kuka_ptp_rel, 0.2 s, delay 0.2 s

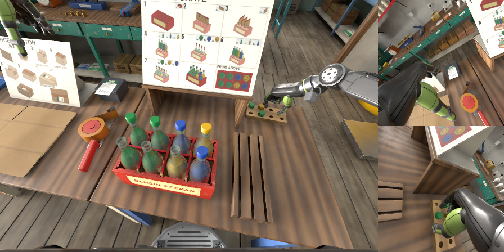R joints 90 59 -104 74 118 -46 -42, 565 -345 124, -1 0 -100, 71 70 -1, 25, tips 15 19 124, 15 75 125, 6 44 74, -10 41 66, -21 39 60. L joints 105 63 -70 87 80 -91 23, 522 387 416, 0 0 -100, -100 -1 0, 96, tips 15 12 123, 21 -106 124, 4 -106 125, -13 -107 122, -28 -104 102. Torso joints 459. Base. Head 0 52. Camera 99 0 601, 62 0 -79, 0 -100 0

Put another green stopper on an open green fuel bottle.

R: PTP_REL {A1 -2.46, A2 -3.52, A3 0.32, A4 -6.03, A5 2.27, A6 0.85, A7 -2.21}
L: PTP_REL {A1 0.02, A2 0.09, A3 0.03, A4 0.15, A5 0.03, A6 -0.03, A7 0.06}
